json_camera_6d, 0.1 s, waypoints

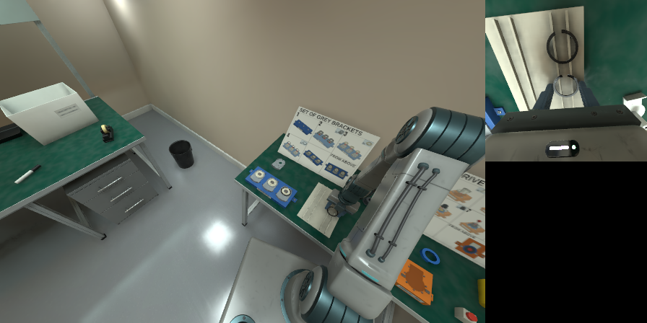R 436 237 777, 0 65 76, 75 50 -42, 51. Base. Camera 768, 0 -65 -76
{"arm": {"position": [0.436, 0.237, 0.777], "rotation": [0.657, -0.573, 0.491, 0.754, 0.502, -0.423], "gripper": 0.051}, "base": [0.000, 0.000, 0.000]}

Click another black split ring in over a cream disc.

{"arm": {"position": [0.436, 0.234, 0.774], "rotation": [0.657, -0.569, 0.495, 0.754, 0.503, -0.423], "gripper": 0.045}, "base": [0.000, 0.000, 0.001]}
